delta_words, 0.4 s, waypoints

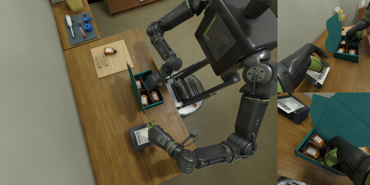R 84 783 272, 5 99 -11, -95 1 -32, 22, tips 16 22 124, 15 72 126, 6 46 63, -10 44 57, -22 41 51. L 79 700 49, -6 91 42, 86 26 -44, 17, tips 15 -31 124, 24 -63 125, 6 -63 125, -10 -40 66, -22 -39 59. Base. Camera 1631, -1 95 31, 100 1 0

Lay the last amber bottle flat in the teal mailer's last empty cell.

R left 31 up 45 away 62 tipnear 1 ccw 11 open 7t499495500i500505500m500498510r500497507l501499507 L right 0t500500500i500500500m500500500r500500500l500500499 B499500500
